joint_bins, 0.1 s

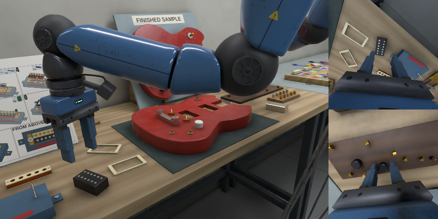R joints 32 23 65 0 -88 -22, 496 -474 26, 0 1 -100, 17 99 1, 36. L joints 33 13 93 0 -106 -19, 446 450 103, 0 0 -100, -24 97 0, 48. Torso joints 805. Base. Camera 13 624 340, 67 -66 -35, -71 -70 -5

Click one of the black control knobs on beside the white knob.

128 128 128 128 128 128 40 128 128 128 128 128 128 130 128 128 128 128
